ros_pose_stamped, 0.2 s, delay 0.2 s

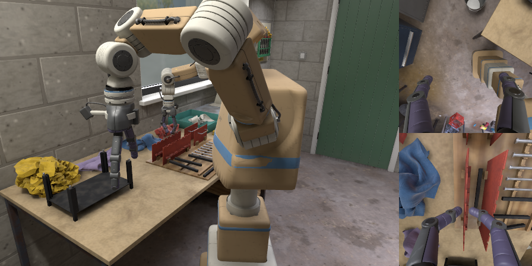R 362 -565 138, 0 0 -100, -89 46 0, 12, tips 0 -15 146, 0 14 147. L 320 360 380, 0 0 -100, 0 -100 0, 126, tips 0 75 146, 0 -74 147. Base. Camera 130 938 672, 4 -94 -34, -100 -5 1
right_pose: {position: {x: 0.3619, y: -0.5653, z: 0.1384}, orientation: {x: 0.517, y: -0.856, z: -0.001, w: 0.000}}
right_gripper: {position: 0.0124}
right_thumb: {thumb_x: 0.0000, thumb_y: -0.0146, thumb_z: 0.1460}
right_index: {index_x: 0.0000, index_y: 0.0144, index_z: 0.1467}
left_pose: {position: {x: 0.3197, y: 0.3603, z: 0.3796}, orientation: {x: -1.000, y: 0.000, z: 0.001, w: 0.001}}
left_gripper: {position: 0.1261}
left_thumb: {thumb_x: 0.0000, thumb_y: 0.0745, thumb_z: 0.1460}
left_index: {index_x: 0.0000, index_y: -0.0740, index_z: 0.1466}
base: {forward: 0.0000, left: 0.0000, turn_left: 0.000}

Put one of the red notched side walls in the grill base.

right_pose: {position: {x: 0.3629, y: -0.5639, z: 0.1166}, orientation: {x: 0.514, y: -0.858, z: 0.001, w: -0.003}}
right_gripper: {position: 0.0129}
right_thumb: {thumb_x: 0.0000, thumb_y: -0.0148, thumb_z: 0.1460}
right_index: {index_x: 0.0000, index_y: 0.0140, index_z: 0.1464}
left_pose: {position: {x: 0.3199, y: 0.3602, z: 0.3796}, orientation: {x: -1.000, y: 0.000, z: 0.001, w: 0.001}}
